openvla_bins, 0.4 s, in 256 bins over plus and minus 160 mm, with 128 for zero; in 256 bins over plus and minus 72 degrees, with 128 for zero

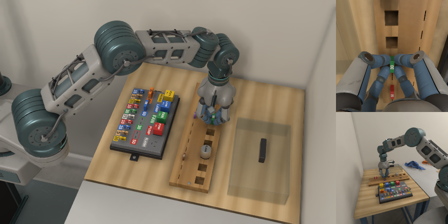R 139 14 1305, -1 66 75, -51 -65 56, 15, tips 0 -17 159, 18 0 158, 0 17 159, -18 0 158. Base. Camera 1833, 1 -66 -75

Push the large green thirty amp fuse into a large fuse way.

128 121 120 128 128 128 0 128 155 107 90 128 94 128 90 93 166 128 96 128 128 128
